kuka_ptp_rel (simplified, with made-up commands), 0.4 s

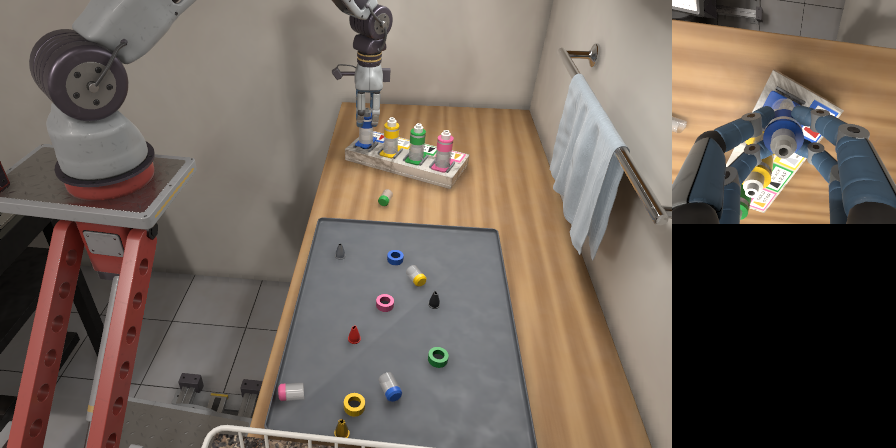R joints 40 55 83 1 43 -52, 683 -415 115, 0 2 -100, 98 21 0, 15, tips 19 -16 146, 18 15 146, -18 14 146, -18 -15 146. Torso joints 562. Base. Camera -582 -596 739, 78 17 -60, 20 -98 -1

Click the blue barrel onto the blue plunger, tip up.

PTP_REL {A1 0.03, A2 2.17, A3 -0.60, A4 0.03, A5 -1.52, A6 -0.07}
GRIP(0.2)
SET_thumb({thumb_x -0.2, thumb_y 2.9, thumb_z -2.0})
SET_index({index_x 0.0, index_y -3.8, index_z -3.5})
SET_middle({middle_x 0.0, middle_y -4.8, middle_z -2.4})
SET_ring({ring_x 0.0, ring_y 4.5, ring_z -3.1})
